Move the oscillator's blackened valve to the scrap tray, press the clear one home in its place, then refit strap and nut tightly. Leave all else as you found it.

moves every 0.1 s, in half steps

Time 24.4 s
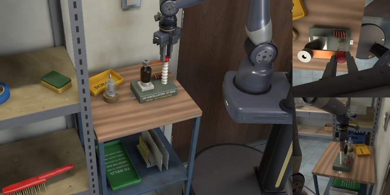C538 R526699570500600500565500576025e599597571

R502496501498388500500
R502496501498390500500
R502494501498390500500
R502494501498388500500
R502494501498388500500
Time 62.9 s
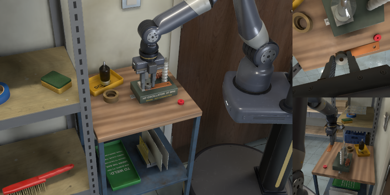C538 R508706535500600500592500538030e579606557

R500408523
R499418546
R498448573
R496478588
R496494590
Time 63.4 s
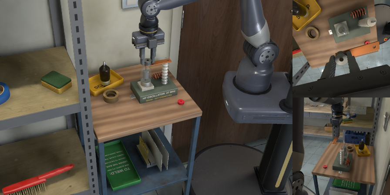C538 R507689549500600500592500538030e586602564

R498500579
R497512554
R498522525
R500516508
hold
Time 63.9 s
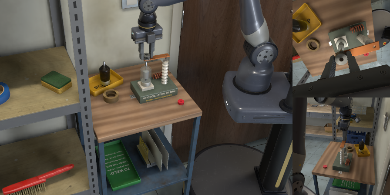C538 R506693561500600500592500538030e585602568

hold
R502502501500500498500
R502508501501500496500
R502512501
R502512501
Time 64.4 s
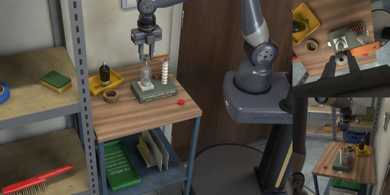C538 R506694562502600501592498538030e583603568

R502514501
R500514502
R500516500
R502516501
R502510501
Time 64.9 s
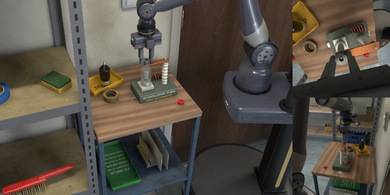C538 R506699562502600501592498538030e582603568

hold
hold
R502500500500500500516
hold
hold
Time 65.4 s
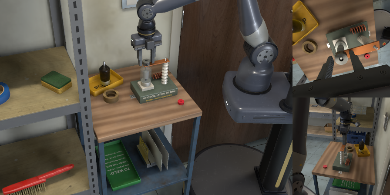C538 R506700562502600501592498538046e581603568

hold
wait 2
R505482495499500502500
R513466484497500505500
R532474457
R552492429500498502500
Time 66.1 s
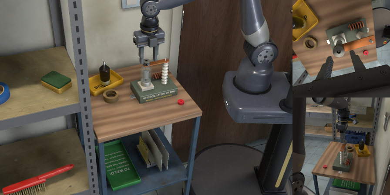C538 R509695557500600499592500538046e587601567

R563506418500494500500
R569518422500484500500
R568544452500462500500
R567570481500438500500
R565586504498424499500
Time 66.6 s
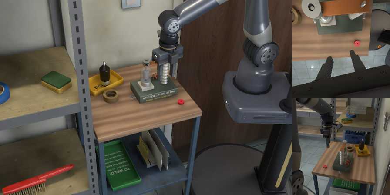C538 R527704541499600500578500563046e595599562

R560590518498420499500
R555588521500422500500
R553582520500426502500
R543564516500442500500
R528544511500460500500
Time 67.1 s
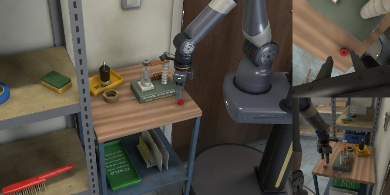C538 R541727545500600500522500598046e590600561

R514522507500480500500
hold
R500498502500500500500
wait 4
R500500502
hold
hold
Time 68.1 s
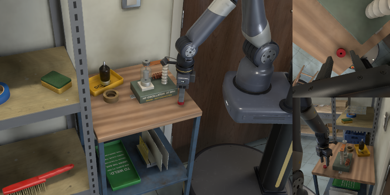C538 R543730546500600500513500599046e589601560

R500500500
hold
R500506500
R500516502
R502522501
R502524500
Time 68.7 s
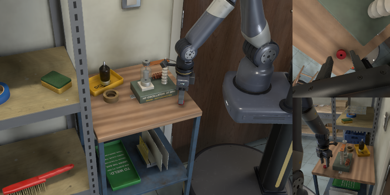C538 R543733546500600500513500599046e586602560

R500522500
R500520502
R500514502
hold
hold
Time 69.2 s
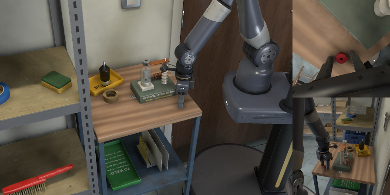C538 R543737546500600500513500599046e582604558

R500498500500500500460
R500498500500500500460
R500500502500500500460
R502500501500500500466
hold
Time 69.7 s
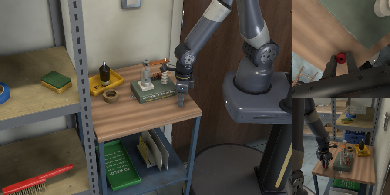C538 R543737545500600500513500599025e582604558

hold
R500500502
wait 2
R500480502500494500500
R500460502500482500500
R500440500500452500500
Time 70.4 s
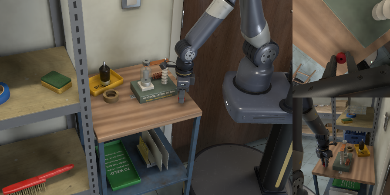C538 R543732546500600500502500600025e586602559

R502430500500422500500
R502424501500408500500
R500422502500402500500
R500420502500398500500
R500422502500400500500
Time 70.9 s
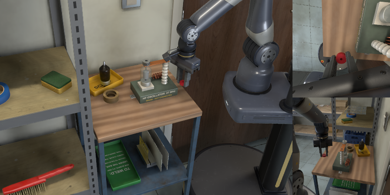C538 R543710546500600500424500565025e602596565

R500420500500400500500
R499422502500400500500
R495434512500400500500
R486446524500398500500
R473466540500398500500
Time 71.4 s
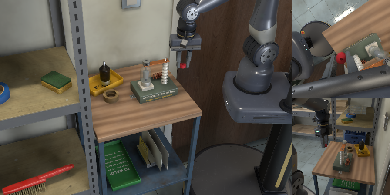C538 R540692549500600500403500476025e613594568

R463484555500398500500
R455496565500400502500
R453498568500400502500
R456500563500406502500
R463502557500418502500
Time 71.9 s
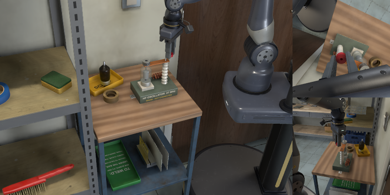C538 R529692566500600499458499409025e606595570

R475512539500444502500
R487520520500470502500
R496514507
R500506502502496500500
hold
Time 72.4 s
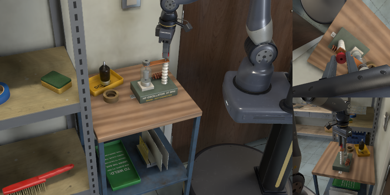C538 R526695570500600500478500402025e601596571

R500500500500500500500
R502500501
R502504501
R504508501
R504510499
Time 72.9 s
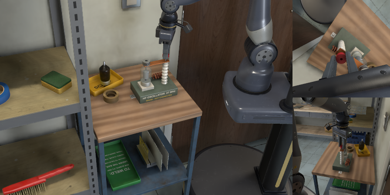C538 R526696570500600500478500402025e601596571

R502512500
R500514502
R500514502
hold
R500504502
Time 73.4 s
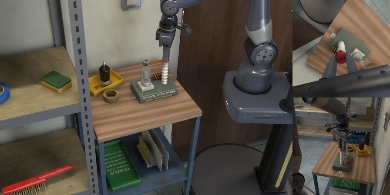C538 R526699570500600500478500402025e600597571

hold
hold
R500504502500546500500
R500504500500594500500
R500504500500612498500
R500504500500612498500
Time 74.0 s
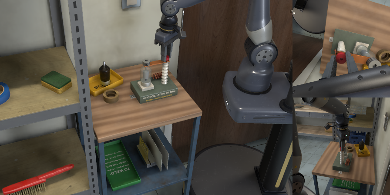C538 R526699570500600500431500427025e600597571

R499504502500614500500
R499504502500614498500
R499502502500610498500
R499502502500610500500
R499502502500612498500
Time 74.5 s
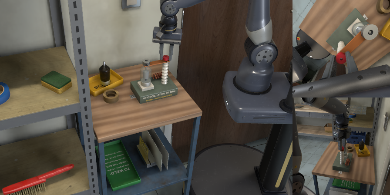C538 R526699569500600500402500522025e599597570

R499502502498614499500
R500502502498612499500
R500502502500614498500
R501502504498612499500
R501502504498614499500
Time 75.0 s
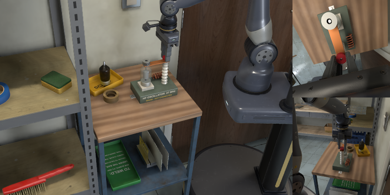C538 R526699570499600500470499595025e599597571

R501502504498614499500
R500502502498610499500
R500502502498610499500
R502502501498612499500
R502502501498614499500
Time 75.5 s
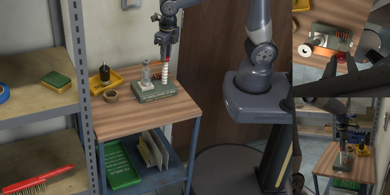C538 R526699570500600501567500574025e599597571

R502502501498610500500
R502502501498610500500
R502502501498614500500
R502502501498612500500
R502502501498612500500
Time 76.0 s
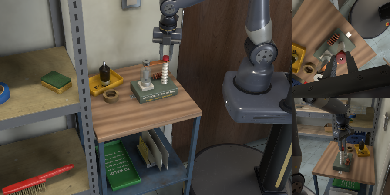C538 R526699570500600500598500480025e599597571

R502502500498612500500
R502502500498612500500
R500502500500612500500
R500502500500606500500
R500502500500568500500
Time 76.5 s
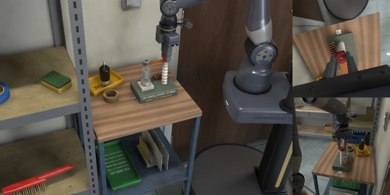C538 R526699570500600500535500406025e599597571

hold
hold
hold
R500502502500498500510
R500502502500490500500
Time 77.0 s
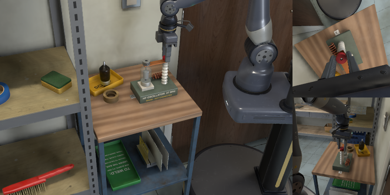C538 R526699570500600500526500403033e599597571

R500500500500452500500
R500498500499412502500
R500498500499392502500
R500500502500392500500
R500500502500392500500
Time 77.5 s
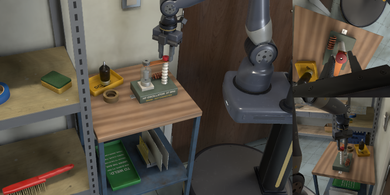C538 R526699570500600500589500455035e599597571

R500500500500390500500
R500498500500388502500
R500498500500390502500
R502500501500390500500
R500500502500388500500
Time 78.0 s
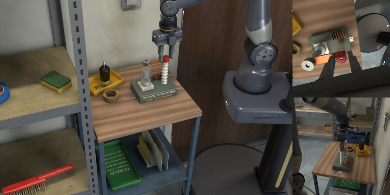C538 R526699570500600500585500553035e599597571

R500500502500388500500
R500498502500388500500
R502498500500390500500
R502500500500392500500
R500500502500388502500
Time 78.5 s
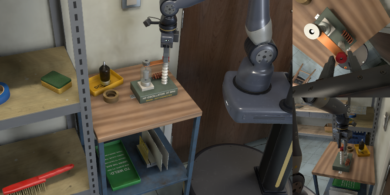C538 R526699570500600500497500600035e599597571

R500500502499390502500
R502498501500392500500
R500498500500392500500
R500500500500390500500
R500500502500388500500
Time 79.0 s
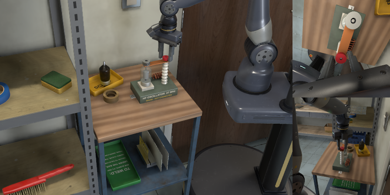C538 R526699570500600500413500549035e599597571

R502500501500390502500
R500498500500390502500
R500498500500392500500
R500500502500390500500
R502500501500392502500
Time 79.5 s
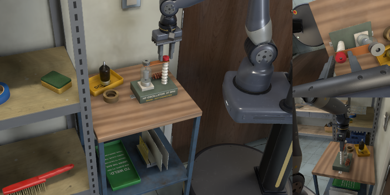C538 R526699570500600500413500450035e599597571

R502498501500390502500
R502498500500388500500
R500500500500396500465
R500500500500434500500
R500500502500482500500
